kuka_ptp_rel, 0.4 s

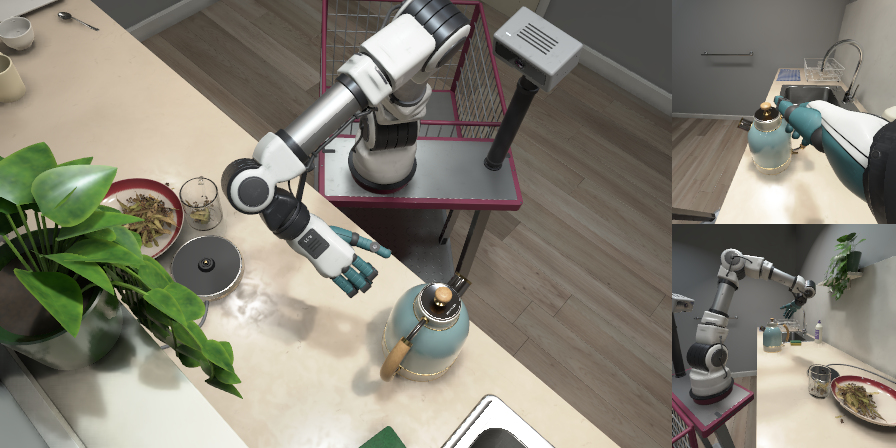R joints -12 20 -58 101 59 97 -78, 706 -203 262, -30 47 -83, 83 56 2, 0, tips 65 96 79, 23 81 105, 4 84 111, -14 78 106. Camera 1175 -284 1099, -54 5 -84, 1 100 5

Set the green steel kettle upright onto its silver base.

PTP_REL {A1 9.28, A2 11.13, A3 14.29, A4 -14.17, A5 7.68, A6 5.38, A7 4.91}
